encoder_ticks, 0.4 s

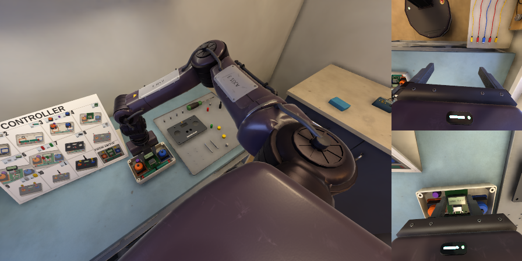R joints 91 30 -116 88 -64 2 -22, 500 -154 34, 0 0 -100, -17 -99 0, 49. L joints 149 68 -139 136 -81 19 137, 337 279 232, 0 0 -100, 24 97 0, 110. Torso joints 766. Base. Head -46 52. Camera 108 -53 650, 43 -45 -78, -72 -70 0
3084,2389,726,3050,1316,2067,1799,49,3748,2818,467,3601,1122,2263,3608,110,766,0,0,2048,1527,2635

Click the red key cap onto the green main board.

3103,2400,736,3067,1297,2076,1806,49,3748,2818,466,3601,1121,2263,3608,110,766,0,0,2048,1527,2635
